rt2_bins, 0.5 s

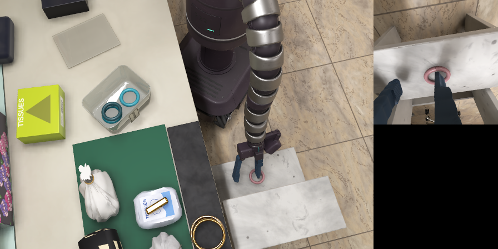R 440 448 275, 34 35 -88, -72 70 0, 80. Camera 893 409 1876, -29 -19 -94, -53 85 -1

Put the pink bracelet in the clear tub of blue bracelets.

0 109 108 131 128 128 128 79
